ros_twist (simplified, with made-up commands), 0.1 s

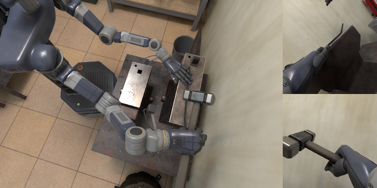R 662 -555 1060, 75 23 -63, 66 -37 65, 0, tips 13 47 116, 22 25 112, 6 38 72, -10 36 68, -23 38 64. L 684 -232 765, 37 -44 -82, -45 69 -57, 30, tips 56 -104 74, 23 -142 98, 5 -155 101, -16 -144 98, -39 -122 86. Camera 447 -604 1646, 3 32 -95, 100 -8 0

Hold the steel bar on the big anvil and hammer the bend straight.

right_twist: {linear: {x: 0.006, y: -0.009, z: -0.007}, angular: {x: 0.00, y: 0.00, z: 0.00}}
right_gripper: {position: 0.000}
right_thumb: {thumb_x: 0.000, thumb_y: 0.000, thumb_z: 0.000}
right_index: {index_x: 0.000, index_y: 0.000, index_z: 0.000}
right_middle: {middle_x: 0.000, middle_y: 0.000, middle_z: 0.000}
right_ring: {ring_x: 0.000, ring_y: 0.000, ring_z: 0.000}
right_little: {little_x: 0.000, little_y: 0.000, little_z: 0.000}
left_twist: {linear: {x: 0.003, y: -0.006, z: -0.004}, angular: {x: 0.00, y: 0.00, z: 0.00}}
left_gripper: {position: 0.015}
left_thumb: {thumb_x: 0.000, thumb_y: 0.000, thumb_z: 0.000}
left_index: {index_x: 0.014, index_y: -0.005, index_z: 0.003}
left_middle: {middle_x: 0.000, middle_y: 0.000, middle_z: 0.000}
left_ring: {ring_x: 0.000, ring_y: 0.000, ring_z: 0.000}
left_little: {little_x: 0.000, little_y: 0.000, little_z: 0.000}
